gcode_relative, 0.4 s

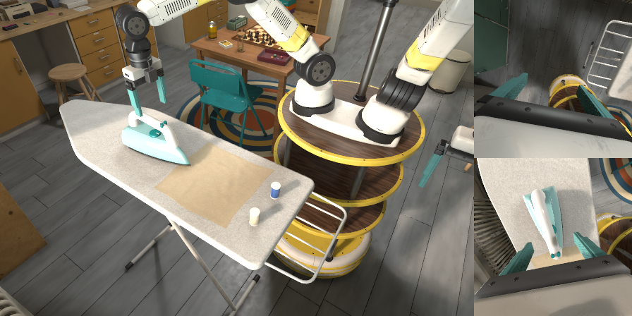R 592 -493 1068, -1 0 -100, -100 7 1, 90. L 507 355 1113, 0 0 -100, 0 -100 0, 110. Camera 1131 216 1609, -61 -42 -67, -57 82 0

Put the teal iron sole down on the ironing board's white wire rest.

T1 G91 G1 X9.6 Y1.5 Z-0.3 A0.0 B-0.1 C3.0 S90.0
T2 G91 G1 X-0.3 Y7.3 Z-0.8
